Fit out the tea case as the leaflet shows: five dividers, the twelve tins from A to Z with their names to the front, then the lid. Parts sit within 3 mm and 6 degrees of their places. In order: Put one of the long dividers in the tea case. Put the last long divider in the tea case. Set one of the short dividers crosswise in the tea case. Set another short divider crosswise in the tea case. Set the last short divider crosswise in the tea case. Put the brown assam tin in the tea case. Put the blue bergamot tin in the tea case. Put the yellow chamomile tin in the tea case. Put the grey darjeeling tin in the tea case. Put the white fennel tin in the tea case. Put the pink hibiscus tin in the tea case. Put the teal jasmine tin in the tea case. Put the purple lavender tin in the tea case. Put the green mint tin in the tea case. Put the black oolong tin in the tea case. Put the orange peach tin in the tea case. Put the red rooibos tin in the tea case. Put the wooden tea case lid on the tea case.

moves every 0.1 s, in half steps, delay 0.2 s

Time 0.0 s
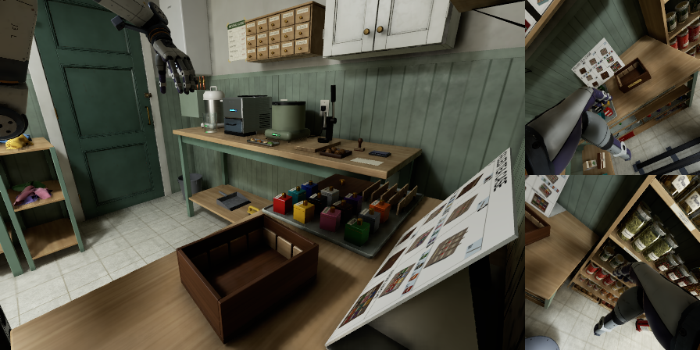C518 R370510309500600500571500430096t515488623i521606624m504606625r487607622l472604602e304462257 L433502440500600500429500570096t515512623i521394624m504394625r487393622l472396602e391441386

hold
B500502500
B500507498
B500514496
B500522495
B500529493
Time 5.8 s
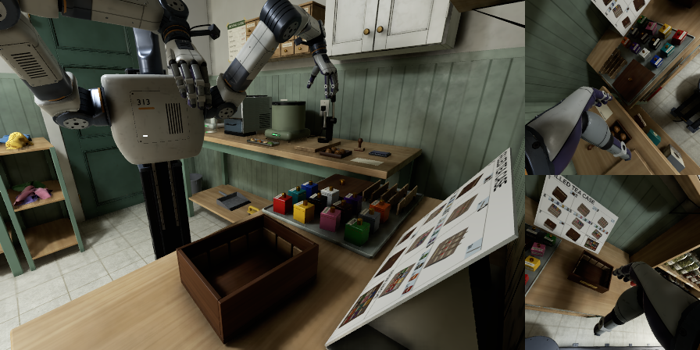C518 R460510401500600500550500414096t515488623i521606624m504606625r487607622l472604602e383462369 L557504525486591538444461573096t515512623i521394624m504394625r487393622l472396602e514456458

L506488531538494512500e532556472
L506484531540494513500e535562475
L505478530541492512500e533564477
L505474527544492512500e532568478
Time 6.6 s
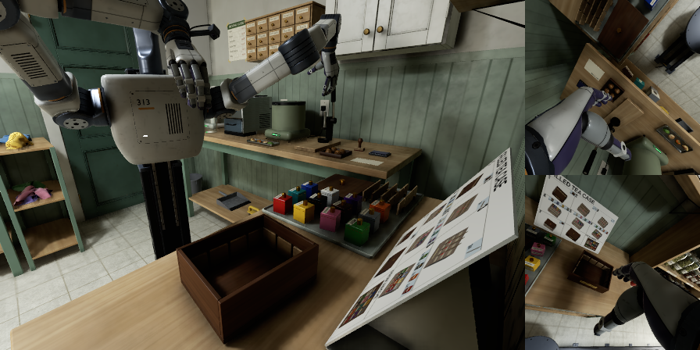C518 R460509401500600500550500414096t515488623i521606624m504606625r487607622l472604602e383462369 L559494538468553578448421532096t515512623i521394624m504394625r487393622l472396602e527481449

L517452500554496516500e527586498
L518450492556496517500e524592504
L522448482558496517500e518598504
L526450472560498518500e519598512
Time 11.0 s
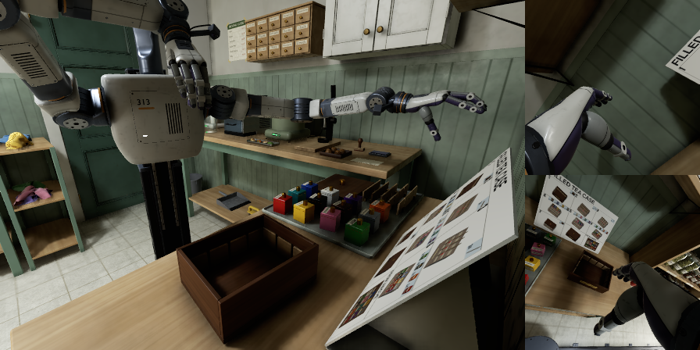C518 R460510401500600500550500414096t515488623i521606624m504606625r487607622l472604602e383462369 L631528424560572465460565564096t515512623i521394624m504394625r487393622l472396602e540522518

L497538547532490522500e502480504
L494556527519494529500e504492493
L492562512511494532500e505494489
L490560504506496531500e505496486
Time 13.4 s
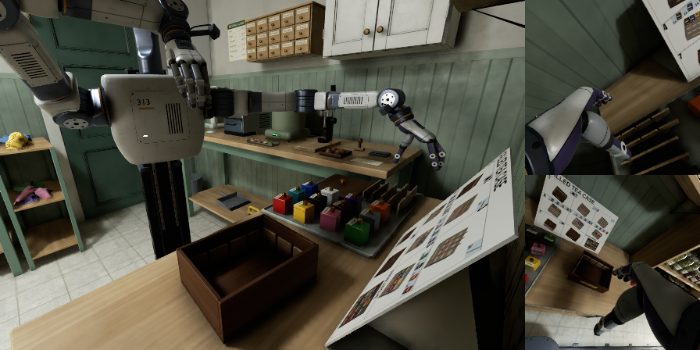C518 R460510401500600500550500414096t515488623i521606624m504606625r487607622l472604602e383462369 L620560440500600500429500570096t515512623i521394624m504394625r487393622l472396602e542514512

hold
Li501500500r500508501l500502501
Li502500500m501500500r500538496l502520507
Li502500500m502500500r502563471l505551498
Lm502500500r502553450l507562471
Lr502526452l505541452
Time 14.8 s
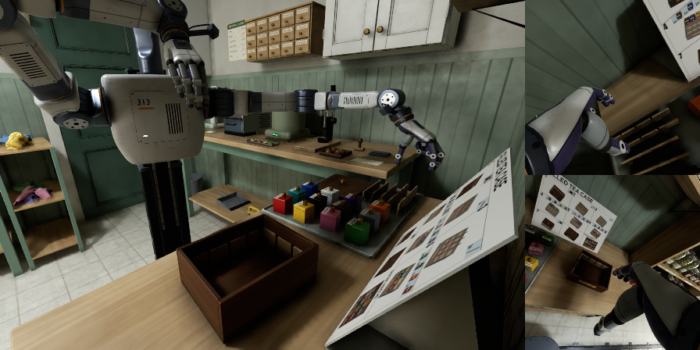C518 R457510399500600500547500412096t515488623i521606624m504606625r487607622l472604602e381463368 L620561440500600500429500570077t515500624i524410625m506406625r490460566l479461559e542514512

R431500442500526500500e418484499 L500504500t500488500i500512500m500512500
R425498440500528500500e415492496 L499504499t500489500i500512500m500512500
R421500438500530500500e418502493 L500504500t500490500i500512500m500512500
R422500437499530501500e414496506 L500506500t500491500i500512500m500512500
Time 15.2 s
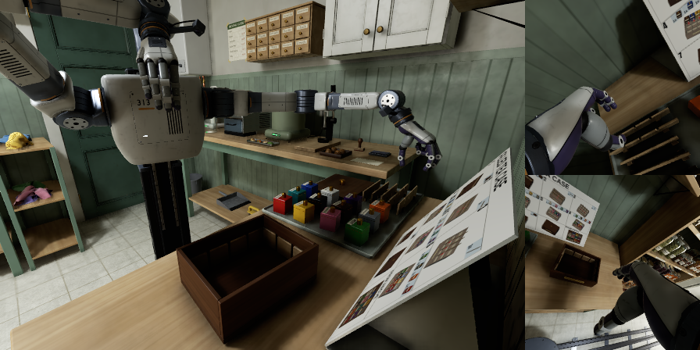C518 R444509389501600500532500405096t515488623i521606624m504606625r487607622l472604602e366461367 L620561440500600500429500570048t515486625i524424625m506421625r490460566l479461559e542514512

R422500437500530503500e415498511 L500506500t500491500i500506500m500512500
R425498440499528501500e421506508 L500506500t500490500i500506500m500505500
R424500438500528500500e421504513 L500506500t500491500m500506500
R422500437500530500500e421508516 L500506500t500495499i499506499m500504499r500500499
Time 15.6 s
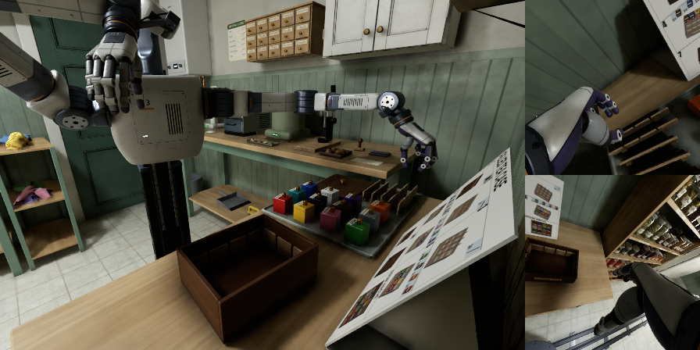C518 R429509376500600500512500401096t515488623i521606624m504606625r487607622l472604602e349462368 L620562440500600500429500570024t515474625i524435626m506435626r490460566l479461559e542515512

R422500437500530500500e426508520 L499506499t500497500i500501500m500503500r500501500
R422500440499530501500e430510521 L500506500t501492498i499504499m500504499r500500499
R424500438499530501500e435518516 L500506500t500499500i500499500m501500500r500500501
R424500438499530501500e442530508 L500506500m500499500
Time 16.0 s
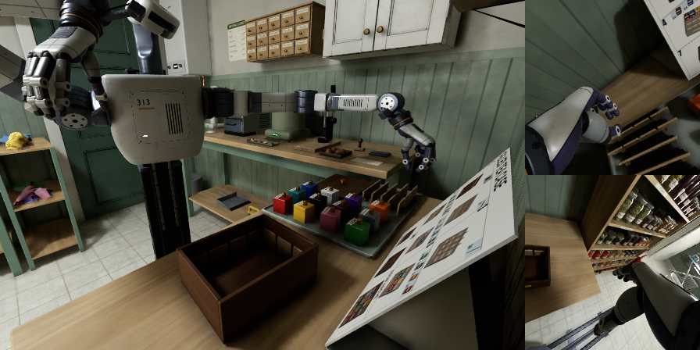C518 R413510363501600500491500400096t515488623i521606624m504606625r487607622l472604602e333463372 L620564440500600500429500570013t515467624i523440625m506439625r490460566l479461559e542515512

R422500437499530501500e445536506 L500506500
R424500438500528500500e448536505 L499510499
R424500438500528500500e453536505 L500518500
R424500438499530501500e458534507 L500532500
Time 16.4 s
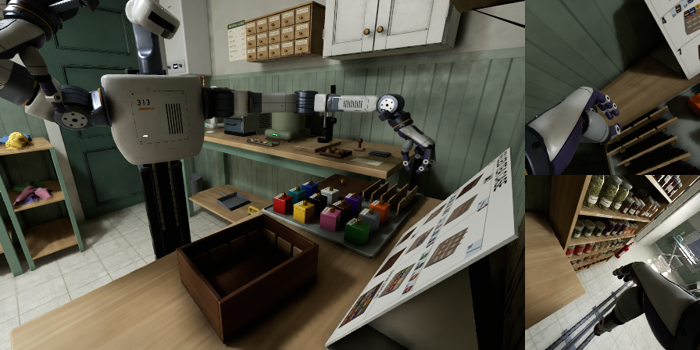C518 R397510351501600500471500404096t515488623i521606624m504606625r487607622l472604602e321470373 L620565440500600500429500570014t515468624i523439625m506438625r490460566l479461559e542515512

R424500438499530501500e462534508 L500546500
R428500442499528501500 L500554500
R435500446499526501500 L500554500
R448502459500520503500 L500544500
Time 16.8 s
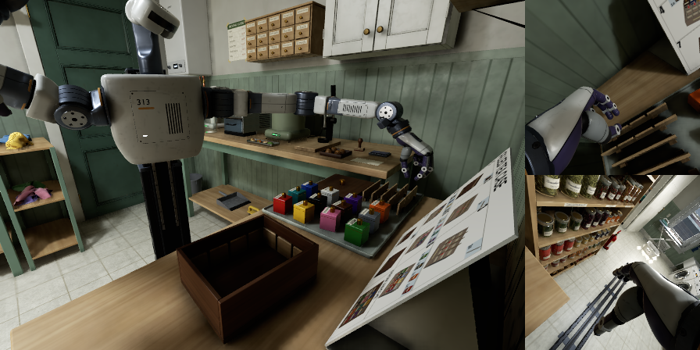C518 R382509339501600500452500412096t515488623i521606624m504606625r487607622l472604602e313478375 L620573440500600500429500570014t515468624i523439625m506438625r490460567l479461559e542517512

R465500473500512500500 L500532500
R481500485500508500500 L501518501
hold
R499500499
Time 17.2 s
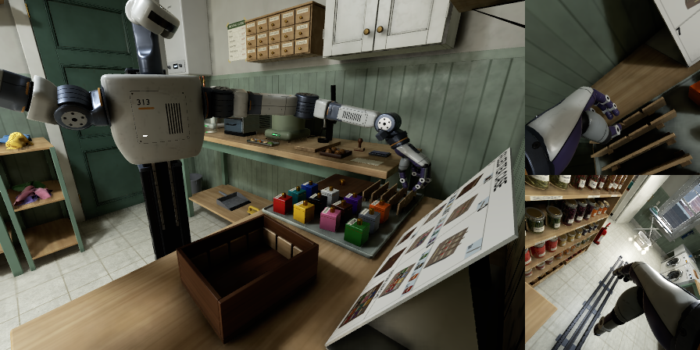C518 R374510332501600500443500418096t515488623i521606624m504606625r487607622l472604602e310481375 L620580440500600500429500570014t515468624i523439625m506438625r490460567l479461559e542519511

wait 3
L500500500
hold
hold
L499508499
L499516499
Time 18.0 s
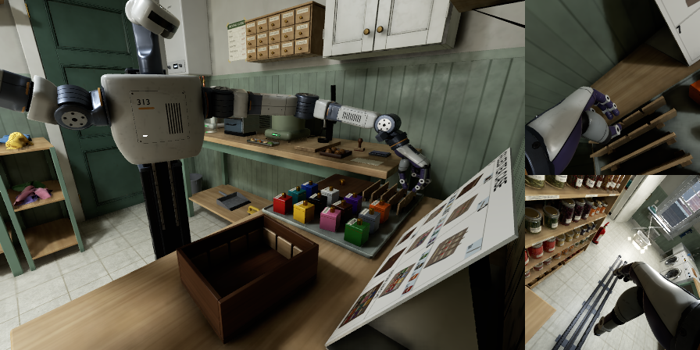C518 R374510332500600500443500418096t515488623i521606624m504606625r487607622l472604602e310481375 L620580440500600500429500570014t515468624i523439625m506438625r490460567l479461559e542519511

L499526499
L499534499501502501500t500496500i500504500m500505500
L500532497
L500522497t500496500i500504500m500505500
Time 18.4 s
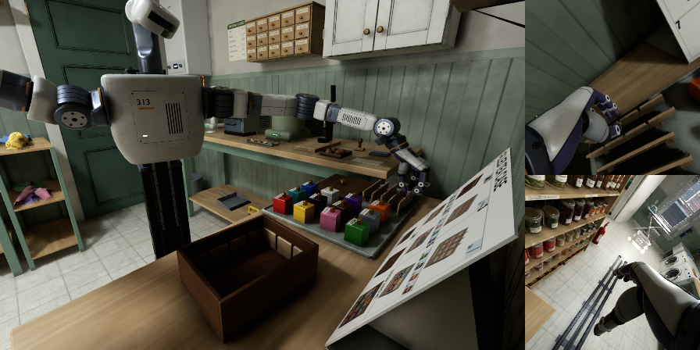C518 R374510332500600500443500418096t515488623i521606624m504606625r487607622l472604602e310481375 L619585440500600500429500570013t515467624i523439625m506439625r490460567l479461559e542520510

L500510500t500496500i500505500m500505500
Lm500505500
Lt500496500i500505500m500505500
Lt500499499i500501499m500501499
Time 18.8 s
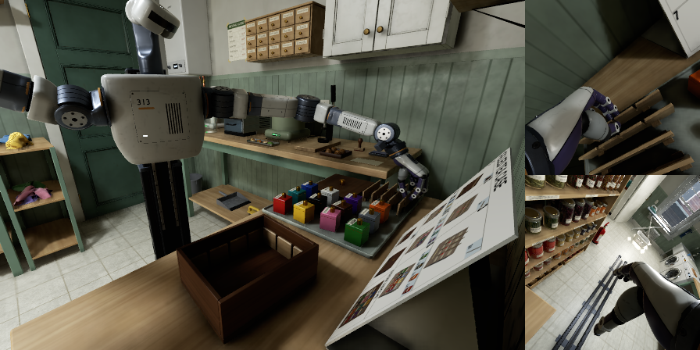C518 R374510332500600500443500418096t515488623i521606624m504606625r487607622l472604602e310481375 L619588439500600500429499571003t515463624i524445626m506445626r490460567l479461559e543521509

Lt500494498i499502499m500502498r500500498l500500499
Lt500492497m500502498r500500497l500500497
Li499503499
L500492500m500503499r500500497l501500497
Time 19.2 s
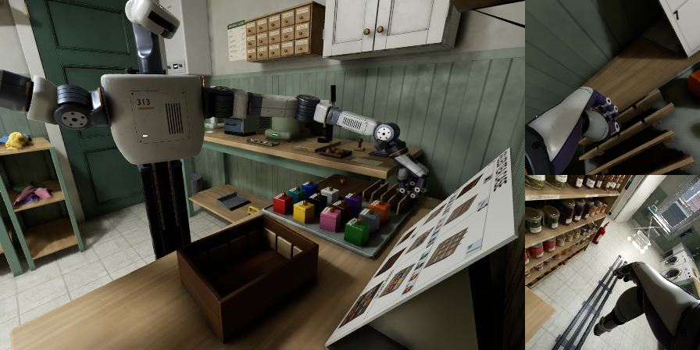C518 R374510332500600500443500418096t515488623i521606624m504606625r487607622l472604602e310481375 L619588439500600500429499571001t515462624i523445625m506446625r490460565l479461558e543521509

L500476500r500500497
L499446499r500500497l500499498
L497414497e499468516
L488394492t501494498r500499497l500499498e496470516
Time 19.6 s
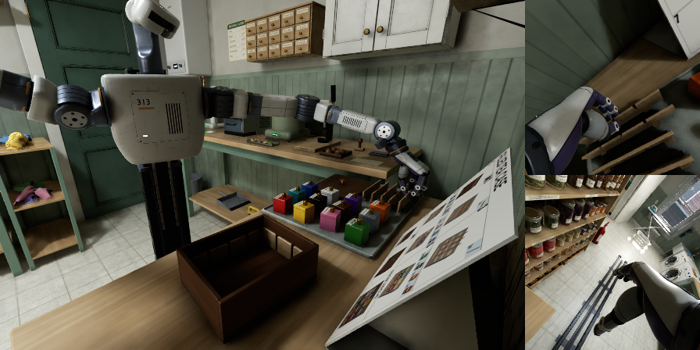C518 R374510332500600500443500418096t515488623i521606624m504606625r487607622l472604602e310481375 L619583439500600500429499571001t515462624i523446625m507446625r490460561l479460555e542520510

L473392482500498500500e496476518
L450416466e496484518
L429446449500498500500e496488516
L414474437r499499499l500499499e497494509
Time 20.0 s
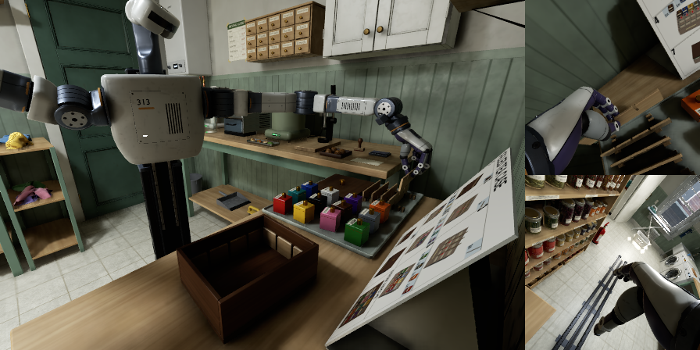C518 R374509332500600500443500418096t515488623i521606624m504606625r487607622l472604602e310481375 L614563436500600500429500570001t515462624i523446625m507446625r490459559l479459553e542514514

L404492430500498500500e499498501
L398498427499498499500e503498494
L399500429e504498484
L398500427499498501500
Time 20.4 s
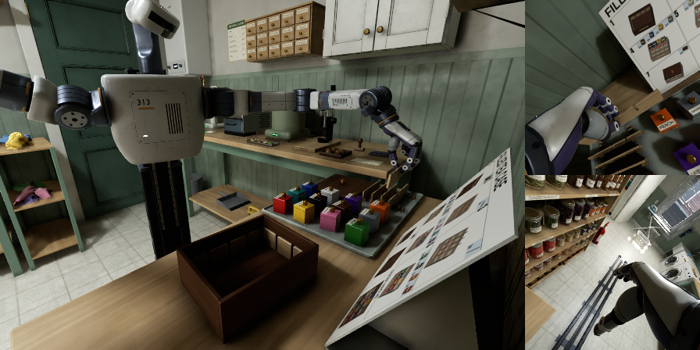C518 R374510332500600500443500418096t515488623i521606624m504606625r487607622l472604602e310481375 L596560423501600500428501569001t515462624i523446625m507446625r490459558l478459552e542513515

L399502429
L399502429500498500500
L399500429499498499500
L398500427e511496439
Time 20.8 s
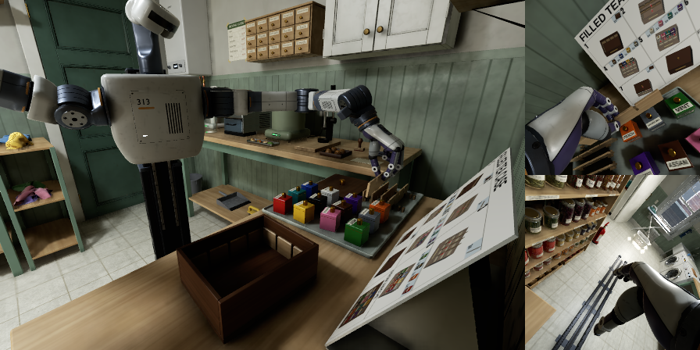C518 R374510332500600500443500418096t515488623i521606624m504606625r487607622l472604602e310481375 L575560408501600499427501568001t515462624i523446625m507446625r490459558l478458552e543514508

L399500429500498500500e510496429
L399500429500498500500e507496423
L398500427500498500500e504500415
L399498429500498500500e499498411
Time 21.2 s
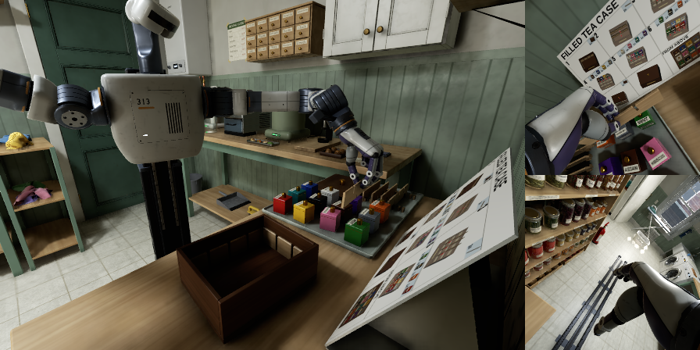C518 R374510332500600500443500418096t515488623i521606624m504606625r487607622l472604602e310481375 L554560394502600499426502567001t515462624i523446625m507446625r490459558l478458552e545513494

L399500429500498500500e493498405
L399500429500498500500e488500400
L399500429499498499500e479500394
L399500429499496499500e473496397
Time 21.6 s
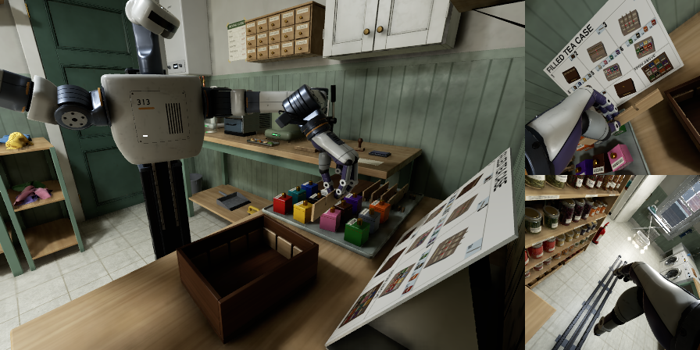C518 R374509332500600500443500418096t515488623i521606624m504606625r487607622l472604602e310481375 L534560380502600498425503566001t515462624i523446625m507446625r490459558l478458552e544513475

L398500430t501495499i500503499m499504498r500499499
L399502429500498500500
L399504429500498500500
L404510433499498499500e445504404
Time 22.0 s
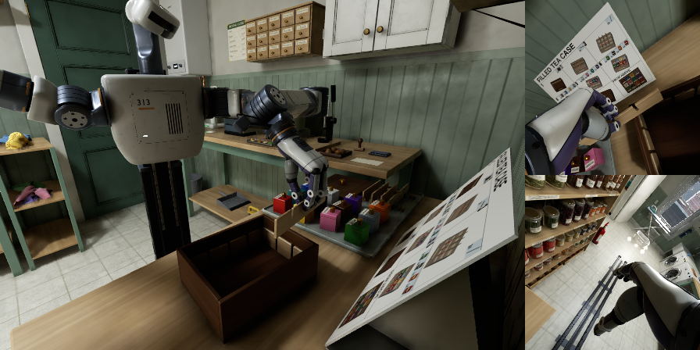C518 R374509332500600500443500418096t515488623i521606624m504606625r487607622l472604602e310481375 L514560366503600498423504564001t516462624i524446625m506446625r490458557l478458552e537513454

L411518437499498499500e443502412
L431522451
L454520467
L474514484
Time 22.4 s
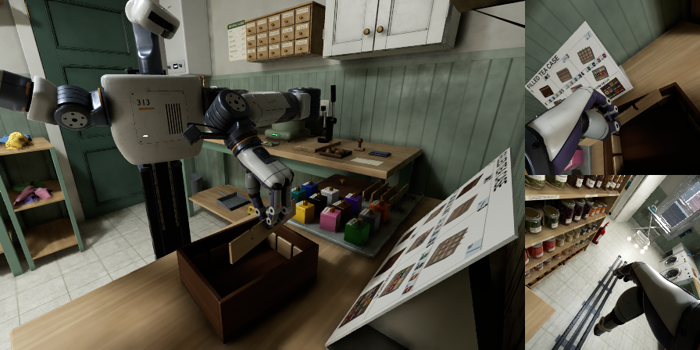C518 R373510332500600500443500418096t515488623i521606624m504606625r487607622l472604602e310481375 L496563353504600498422504563001t516462624i524446625m506446625r490458557l478458552e526514437

L490506493
hold
hold
hold
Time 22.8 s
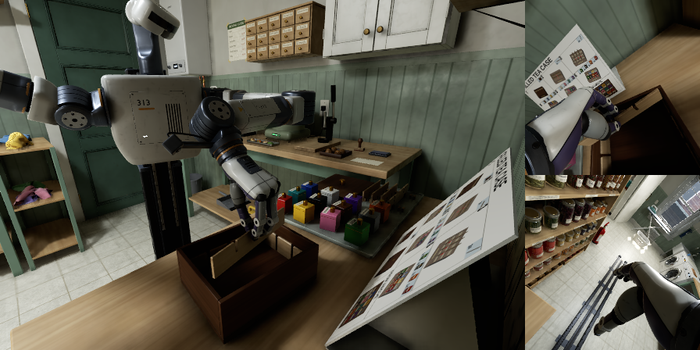C518 R374509332500600500443500418096t515488623i521606624m504606625r487607622l472604602e310481375 L493565351504600497422504563001t516462624i524446625m506446625r490458557l478458552e523515434

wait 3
L501502499
L503504497500498503500
L503510497
L503518497501500501500t500494498m500502499
L501528499501500501500
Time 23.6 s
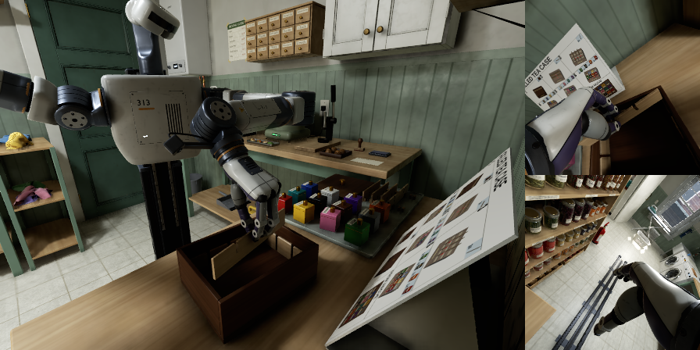C518 R374510332500600500443500418096t515488623i521606624m504606625r487607622l472604602e310481375 L493566350502600498422503562001t516462624i524446625m506446625r490458557l478458552e523516434

L501534499
L500532500500504500500
L500526500500508500500
L500514500500518500500
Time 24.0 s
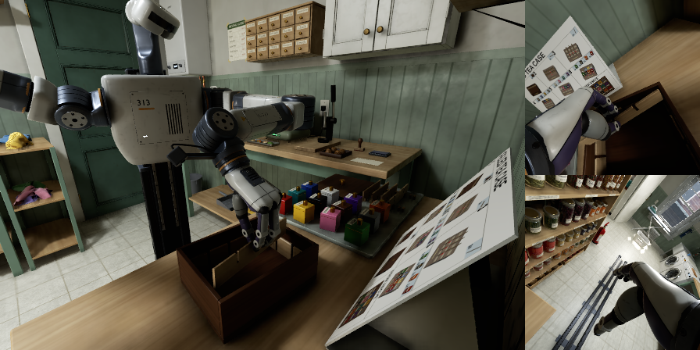C518 R374510332500600500443500418096t515488623i521606624m504606625r487607622l472604602e310481375 L493572350502600498422502563001t515462624i524446625m506446625r490458557l478458552e523519434

L500508500500526500500
L500502500500530500500e516492518
L501502501500528500500
L500498500500518500500
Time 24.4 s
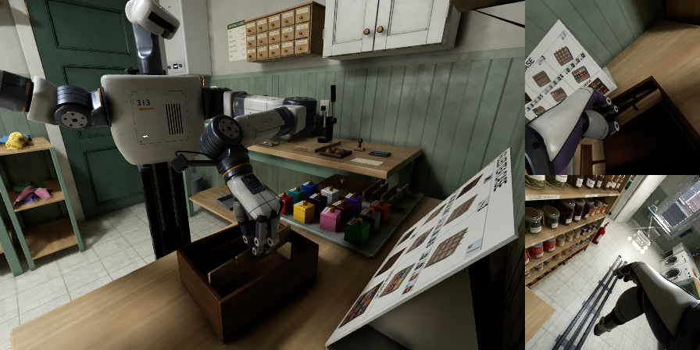C518 R374510332500600500443500418096t515488623i521606624m504606625r487607622l472604602e310481375 L493574350502600498433502574001t515462624i524446625m506446625r490458557l478458552e526520437

L500500500500508500500
hold
L500500500
hold
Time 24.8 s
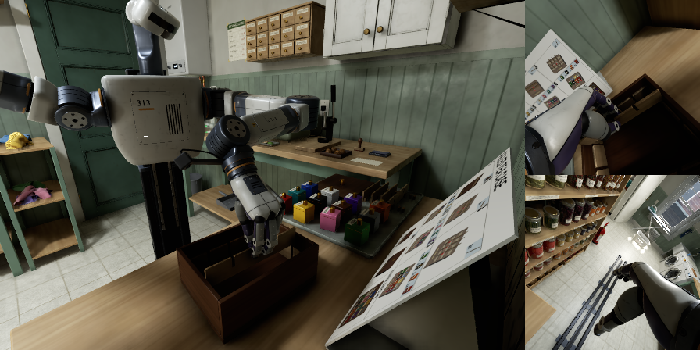C518 R374510332500600500443500418096t515488623i521606624m504606625r487607622l472604602e310481375 L493574350502600498440502580001t515462624i524446625m506446625r490458557l478458552e527519439

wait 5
L500500500499498499500
L499502501
L499506501497496500500
L499510501
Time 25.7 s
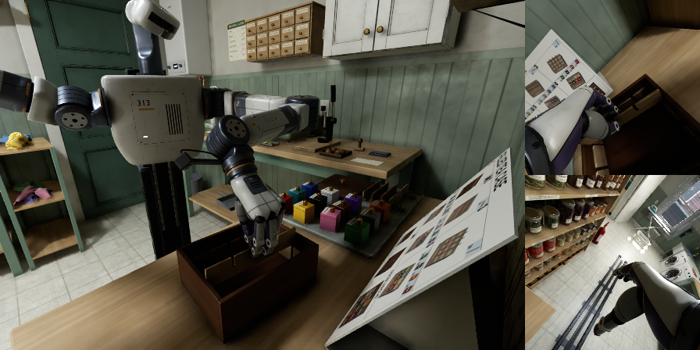C518 R374510332500600500443500418096t515488623i521606624m504606625r487607622l472604602e310481375 L493574350502600497439503579001t515462624i524446625m506446625r490458557l478458552e527519439

L500512500
L500510500
L500508500
hold
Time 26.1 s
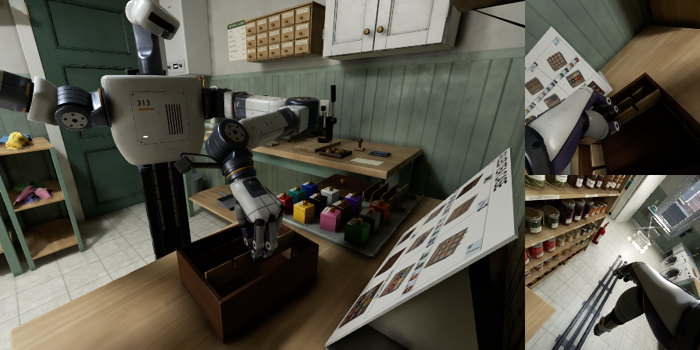C518 R374510332500600500443500418096t515488623i521606624m504606625r487607622l472604602e310481375 L493576350502600497438504578001t515462624i524446625m506446625r490458557l478458552e527521439

hold
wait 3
L500502500
L500508500
L500512500
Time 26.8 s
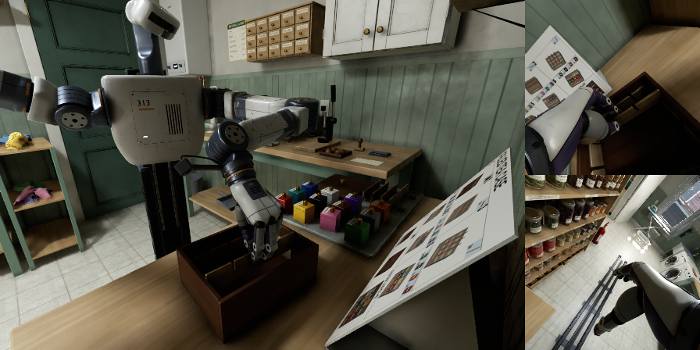C518 R374510332500600500443500418096t515488623i521606624m504606625r487607622l472604602e310481375 L493577350502600497438504578001t515462624i524446625m506446625r490458557l478458552e527521439

L500512500
L500510500
L500512500
L500512500
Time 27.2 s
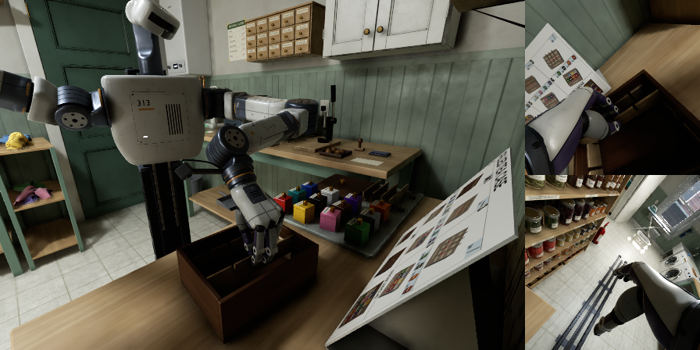C518 R374510332500600500443500418096t515488623i521606624m504606625r487607622l472604602e310481375 L493579350502600497438504578001t515462624i524446625m506446625r490458557l478458552e527522439

L500512500
L500510500
L500512500
L500512500
